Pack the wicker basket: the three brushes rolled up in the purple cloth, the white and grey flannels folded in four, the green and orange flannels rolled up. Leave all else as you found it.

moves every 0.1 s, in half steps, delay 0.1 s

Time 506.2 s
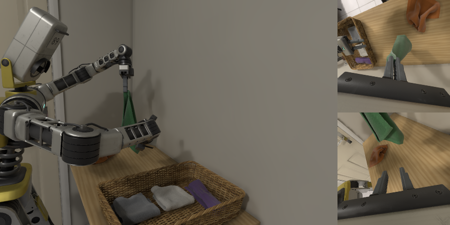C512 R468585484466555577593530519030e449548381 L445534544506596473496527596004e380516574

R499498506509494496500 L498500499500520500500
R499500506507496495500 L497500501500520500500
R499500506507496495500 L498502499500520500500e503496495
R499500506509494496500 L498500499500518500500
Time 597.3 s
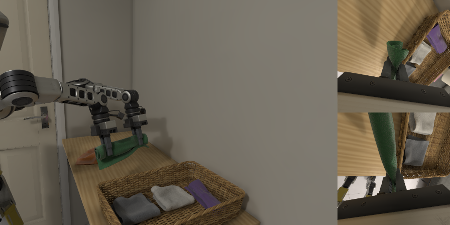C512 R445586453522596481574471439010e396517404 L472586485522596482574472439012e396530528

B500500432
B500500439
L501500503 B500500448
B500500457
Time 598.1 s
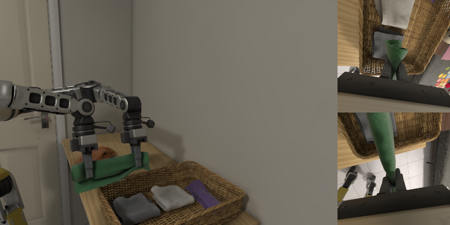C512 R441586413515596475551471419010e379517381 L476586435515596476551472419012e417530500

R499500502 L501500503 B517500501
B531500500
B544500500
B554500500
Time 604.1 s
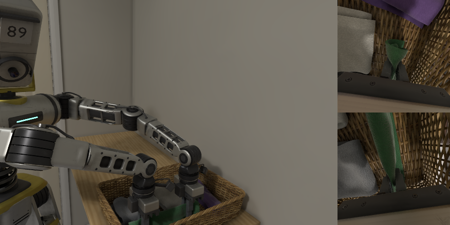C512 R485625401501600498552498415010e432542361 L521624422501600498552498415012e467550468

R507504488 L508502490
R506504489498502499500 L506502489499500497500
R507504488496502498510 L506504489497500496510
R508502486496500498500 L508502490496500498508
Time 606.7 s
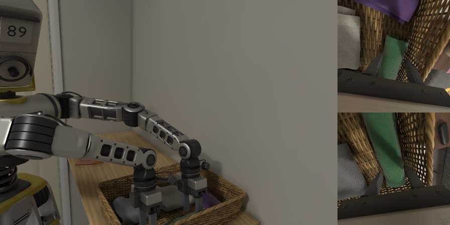C512 R490618394510598484551482416058e432536362 L525618416509598485551482416058e467547471

R498476504 L500474504498500499500
R497468505 L497468505498500499500
R496466507498500499500 L494466506
R496466507 L494466506498500499500
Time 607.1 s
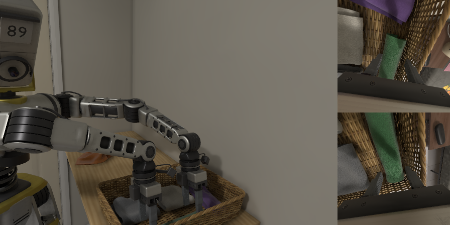C512 R489612395510598483551480416058e432533362 L525612417510598483551480416058e468544474

R496466507498500499500 L496466507
R493466508500500500492e495470504 L495466509500500500492
R490464515e495472504 L491464513502500501500
R487462523504500502500e496480503 L487462523504500502500
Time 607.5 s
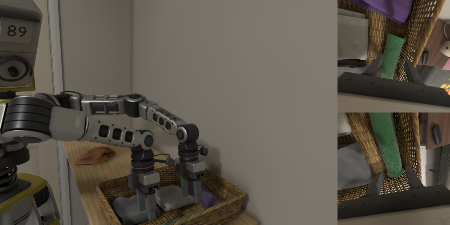C512 R488604397511598482551479417050e431527362 L523604418511598483550480416050e468539478

R486464526505500503500e495480502 L486464526505500503500
R484462525505502503500 L485464528505500503500
R484462525505500503500 L484462525505500503500
R486466526505500503500 L485464524504500505500e495472518
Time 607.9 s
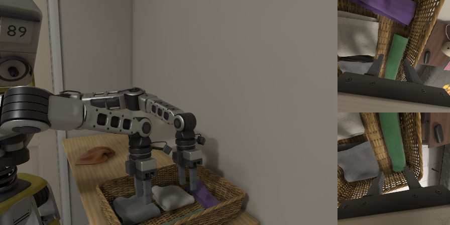C512 R485596403509599486551483416050e430522363 L520596424509599486551484416050e467534484

R491480516 L490478515503500504500
R497494505501500503500
R500500500
hold
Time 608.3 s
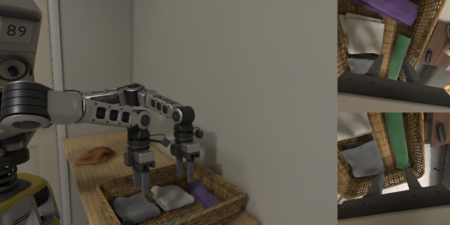C512 R483592405507599488552486416050e429520363 L518592427508599488551486415050e467530487

hold
B499500505
B499500515
B500500526
R501500503 L501500503 B501500535
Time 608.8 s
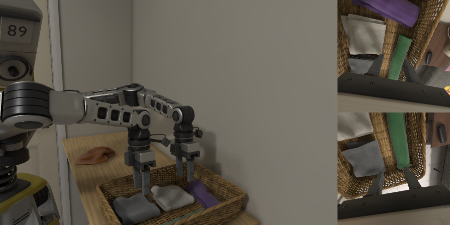C512 R483592408507599488553486417050e430520365 L518592429508599488553486416050e465530489

B500500544
L501500503 B500500553
B500500561
R499500502 B500500567
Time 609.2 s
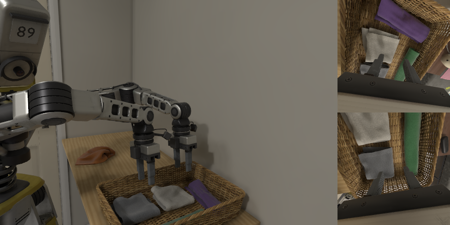C512 R485593423509599489564486424050e438520374 L517592450509599489563486424050e457530502

L499500502 B500500571
R499500502 B500500575
B500500578
B500500579
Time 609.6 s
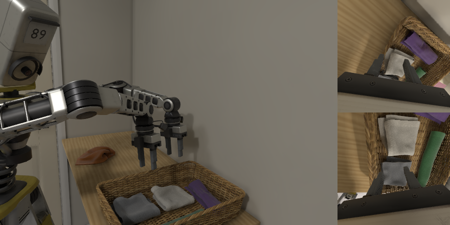C512 R484593450511599491578486440050e449520391 L509592483511599491578486439050e439530520

B500500579
L500500500 B500500577
B500500574
B500500569
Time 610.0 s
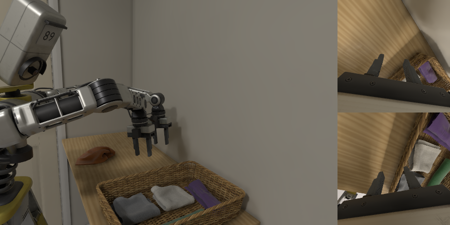C512 R476593478513599494591486460050e456520413 L493592516513599494590486459050e416530536

B500500563
L501500498 B500500556
B500500549
B500500540
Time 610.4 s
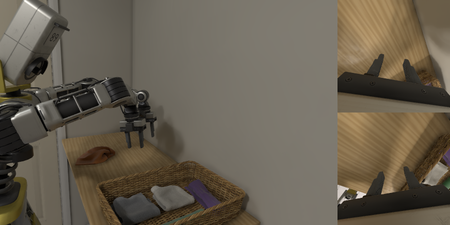C512 R465593499514599496597486478050e457520431 L474592539514599497596486478050e394530544

R501500498 L501500498 B500500530
B500500520
B500500509
R503498499 L504500497
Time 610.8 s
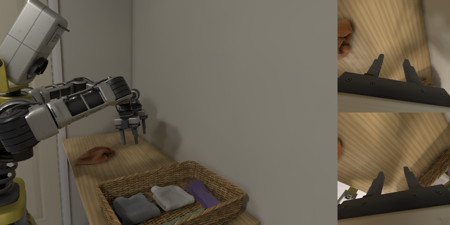C512 R458593508514599498598486488050e457520440 L463592549514599498598486487050e383530546

hold
R501500498
hold
hold
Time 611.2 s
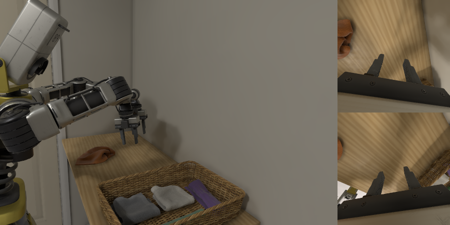C512 R458592508514599498598486488050e457520440 L463592549514599498598486488050e384530546

hold
R505500496510494503495 L476504494500484500490
R507500492517488507500 L451508489499468502500
R506498489520484509500 L443508487499462502500
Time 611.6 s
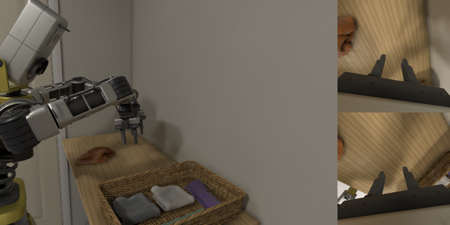C512 R458593508513599503599488491045e459520438 L459593548514599499599486496040e382530547

R506500489521484507500 L443508487499462502500
R508502490521486507500 L443508487497464501500
R508500490521486507500 L441510486497464501500e453486515
R508500490518484508500 L443510487499462502500
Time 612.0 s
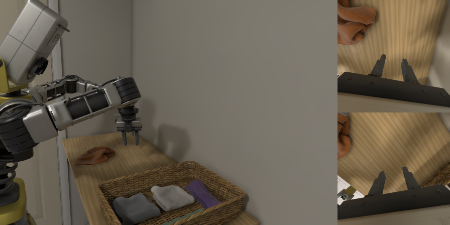C512 R460593506506598520600494501045e466520427 L447595545513599502596487523040e370528552

R508500490518484508500 L444508485499462502500
R508500490521486507500 L443510487499462502500
R506500489521486507500 L443510487499462502500
R508500490521484507500 L443510487499462502500
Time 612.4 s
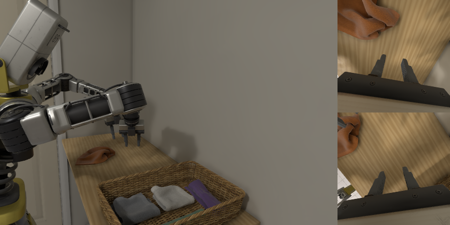C512 R461592503497594535599499512045e472523417 L434597542512599505586487550040e361525555

R508502490520484509500 L443508487499462502500e459498507
R508500490518486508500 L443508487497462501500e461494504
R508500490519486506500 L443510487497464501500
R508500490521486507500 L444510485499464502500
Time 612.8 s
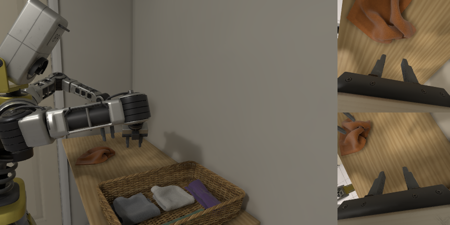C512 R463592501487587547597502523045e477528406 L422599539510599507568488572040e352525556

R508500490520484509500 L444508485498462504500
R508502490520484509500 L443508487498462504500
R508502490519486506500 L445512488499464502500
R504500493518488505500 L453520486499466502500
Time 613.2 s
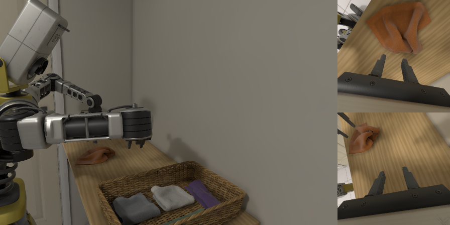C512 R465593499476578558594503534045e479537397 L410601536506599508546490588040e343526557

R502500496513490505500 L463526484499466502500e477526505
R503500499511490506500 L466530483499468502500
R500500500511490504500 L465532485499468502500
R499500497513492505500 L466532483499468502500
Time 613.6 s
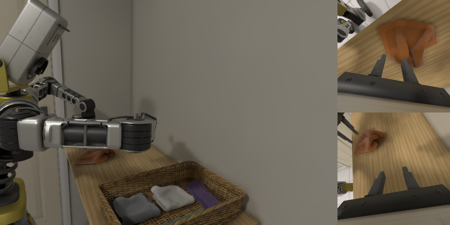C512 R465592499468570564591502542045e480543392 L401606533503600509522491597040e337531557

R502500496513492505500 L466530483497468501500
R501500498511490504500 L466530483497470501500
R500500500511490504500 L468532484500470500500e481528501
R501502498513492505500 L468532484500468500500
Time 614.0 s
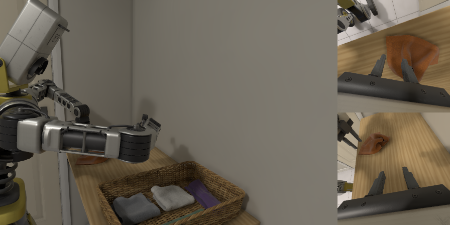C512 R465592498462563567587501549045e479549390 L394613529500600508499492600040e334535558

R502502496511492504500 L469528485499470502500
L481518489499482502500
R500498500502498501500 L492506498
hold
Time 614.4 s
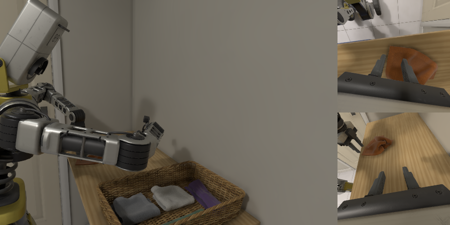C512 R465593498457558570585500553045e479554388 L389618527498600508481492598040e331539557

hold
L500514500500500500500
L500528500500498500500
L499534502
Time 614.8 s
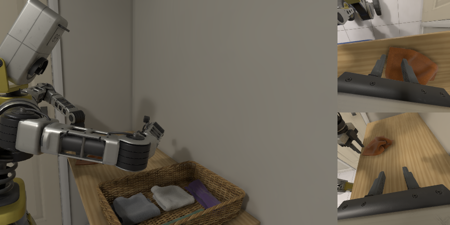C512 R465592498457558570585500553045e479554388 L388620527498600508481492598040e331540557

Re500500500 L499532502500498500500e502520501
L500522500
L500514500
L500512500
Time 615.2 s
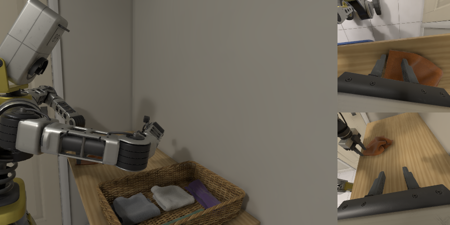C512 R465592498457558570585500553045e479554388 L388626527498600508480492598040e333543558

L500512500
hold
hold
hold
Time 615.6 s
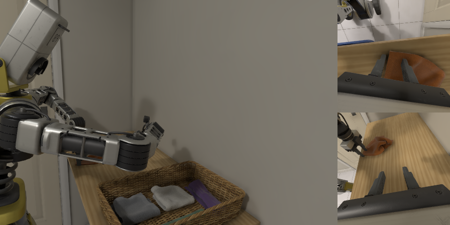C512 R465592498457558570585500553045e479554388 L388628527498600508480492598040e333544558

L500502500
L500504500498498499500
hold
L500502500
L500504500
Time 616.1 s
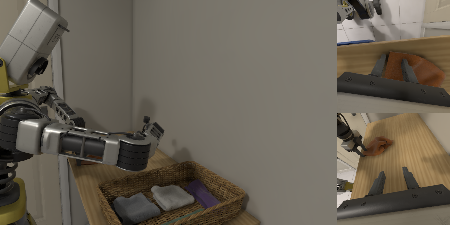C512 R465592498457558569585500553045e479554388 L388629527499600507479493598040e333544558

hold
L500502500
L500502500
L499502502502500501494
L500502504
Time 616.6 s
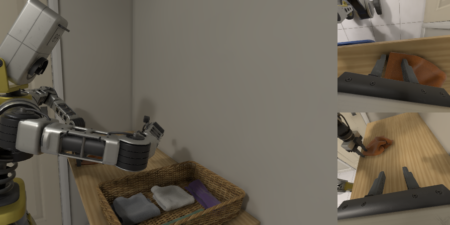C512 R465592498457558570585500553045e479554388 L388629527499600507479493598040e333544558

L499502506504500502488
L498502508504500500500
L498502508506500501490
L498502508506500501490
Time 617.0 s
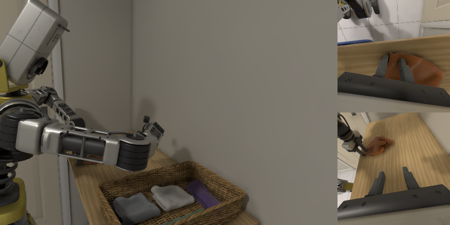C512 R465592498457558570585500553045e479554388 L388629528498599510479489597019e334545558

L499504506506500501497
L499504506508500502500
L497504510510500503491
L499504511510500503500
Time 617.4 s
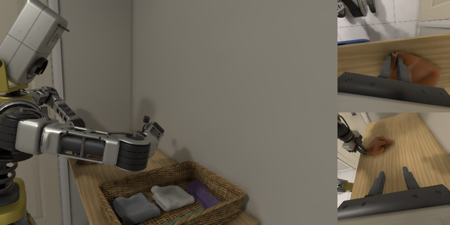C512 R465592497457558570585500553045e479554388 L388629529497599516479484597009e335545558

L498504508508500502500
hold
hold
hold
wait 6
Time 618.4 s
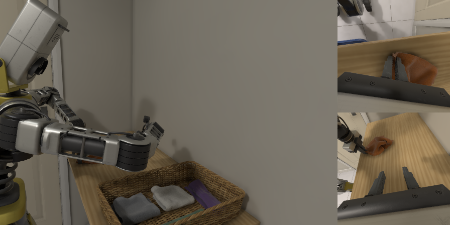C512 R465592497457558570585500553045e479554388 L388629530496598519480480596009e337545558

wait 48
L499502502
L498502504
hold
hold
hold
hold
hold
hold
hold
hold
hold
hold
L501502503500500500497
hold
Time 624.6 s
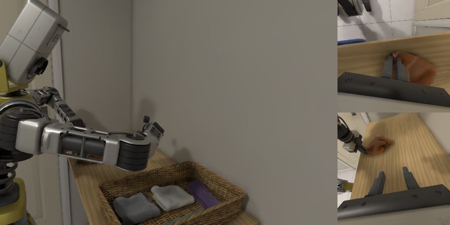C512 R465592498457558570585500553045e479554388 L387629530496598520480480596009e337545558

hold
hold
hold
L500502500500500500490
hold
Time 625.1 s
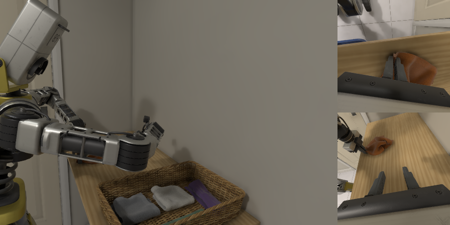C512 R465592498457558570585500553045e479554388 L387629531496598520480480596006e337545558

hold
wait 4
L502486501498502499500
L504470502498504499500
L505464503496506498500
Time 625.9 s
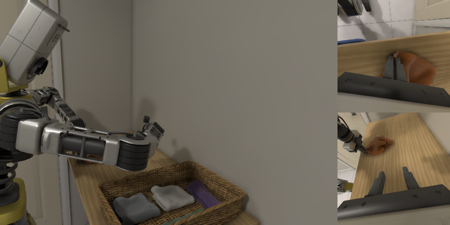C512 R465593498457558570585500553045e479554388 L388628531496598520480480596005e336544558

L507464504496506500500
L507464504497506501500
L506464506498506499500
L513454509496510498500
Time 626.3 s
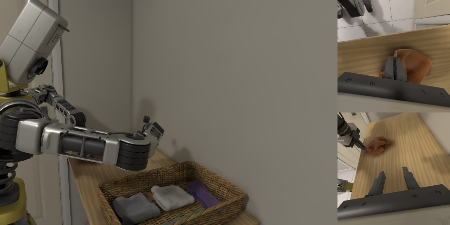C512 R465592498457558570585500553045e479554388 L389620532497598518484482597005e333542558

L520444513496514500500
L521440516497514501500
L522440514497514501500
L522440514497516501500e501476498
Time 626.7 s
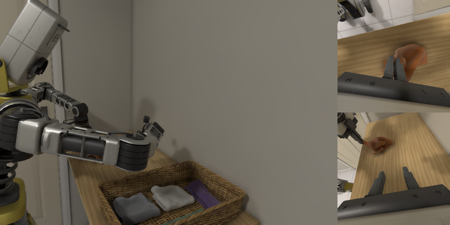C512 R465592498457558570585500553045e479554388 L392609534499599516492484598005e330538557

L521440516497516501500e504474497
L524440515497516501500
L524440515497516501500
L521440516497516501500
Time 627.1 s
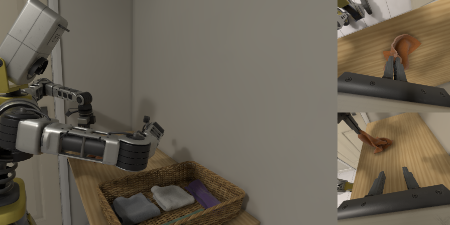C512 R465592498457558570585500553045e479554388 L397595538501599514504486599005e330534557

L521440516496516500500
L524440515496516500500
L525442514498514499500
L526446510500514500500
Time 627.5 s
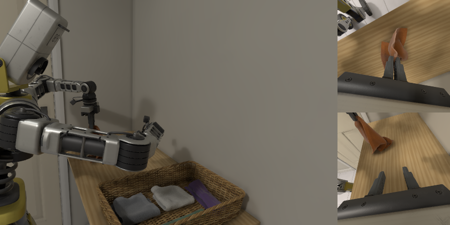C512 R465592498457558570585500553045e479554388 L402582541502599510516489598005e332530557

L529450505499516502500
L533450502497516501500e532468495
L534450500498516499500e531470494
R500500500 L533450502500516500500
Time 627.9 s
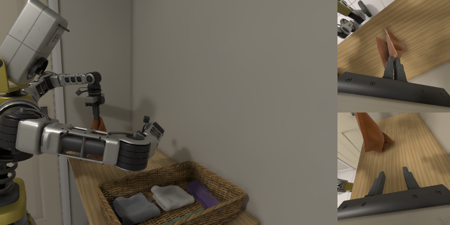C512 R465593498457558569585500553045e479554388 L408570542502600509527491596005e338525556

L533452502500516500500
L533452502497516501500
L533452502497516501500
L534450500500514500500
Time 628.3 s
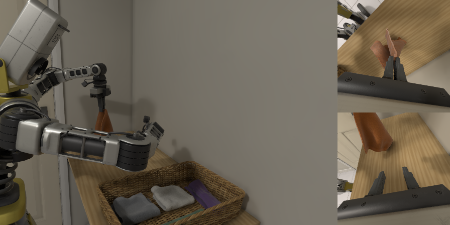C512 R465593498457558570585500553045e479554388 L416560543503600508538492592005e345520555

L534450500500514500500
L533450502498516499500
L533454502498516499500
L532464500500514500500e534476484
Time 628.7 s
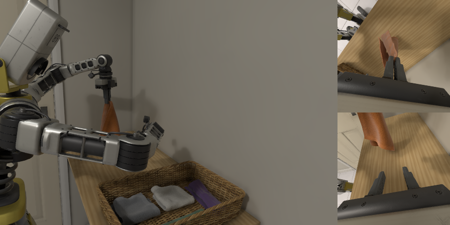C512 R465593498457558570585500553045e479554388 L423548543504600506548493587005e353515553

L531474497500512500500
L530480499500512500500
L530480499500512500500
L531480497500510500500
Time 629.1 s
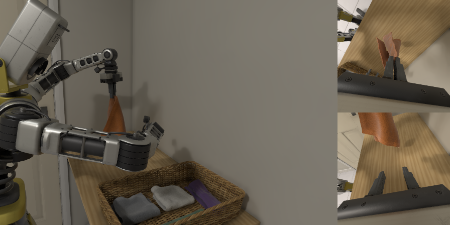C512 R465593498457558570585500553045e479554388 L430542543504600505557493582005e360511550

L531480497500510500500
L532480500500512500500
L532480500500512500500
L531478497501512498500
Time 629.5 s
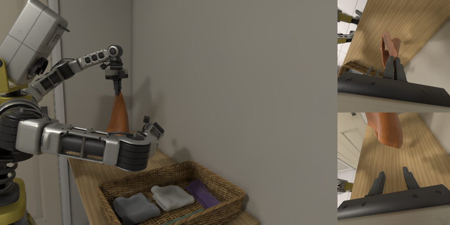C512 R465593498457558569585500553045e479554388 L437537543504600505563494577005e367509546

L529480498501510498500
L519488499
L506496501500502500500
hold
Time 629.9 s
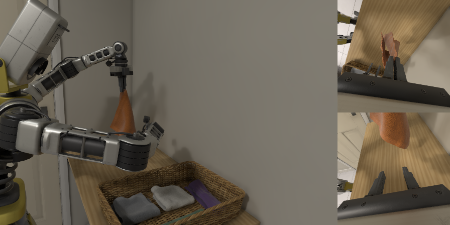C512 R465593498457558570585500553045e479554388 L443534542505600505568493573005e374507543

hold
hold
hold
hold
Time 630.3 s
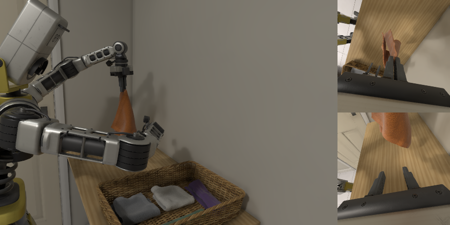C512 R465593498457558570585500553045e479554388 L443533542505600505568493573005e373507543

hold
hold
hold
hold
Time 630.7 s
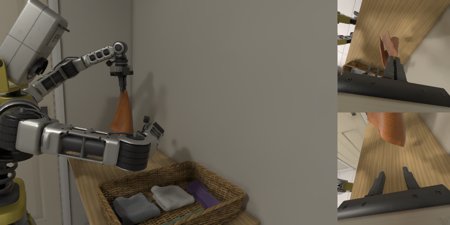C512 R465593498457558570585500553045e479554388 L443533542505600505568493573005e373507543

hold
hold
hold
hold
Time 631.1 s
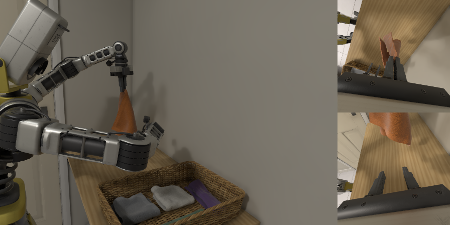C512 R465593498457558570585500553045e479554388 L443533542505600505568493573005e373507543

hold
hold
hold
hold
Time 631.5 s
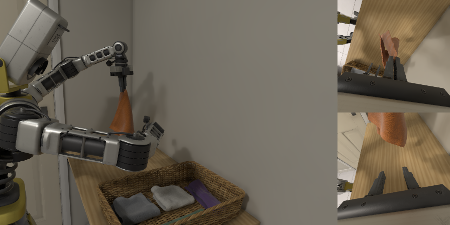C512 R465593498457558570585500553045e479554388 L443533542505600505568493573005e373507543

hold
hold
hold
hold
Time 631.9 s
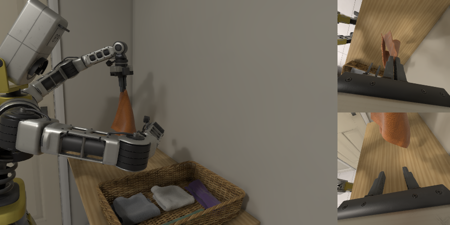C512 R465593498457558570585500553045e479554388 L443533542505600505568493573005e373507543

hold
hold
hold
hold
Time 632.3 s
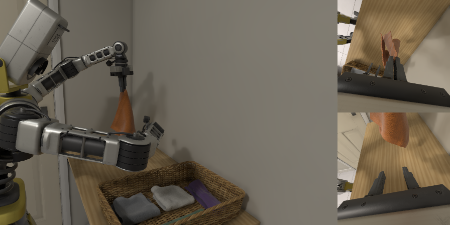C512 R465593498457558570585500553045e479554388 L443533542505600505568493573005e373507543

hold
hold
hold
hold
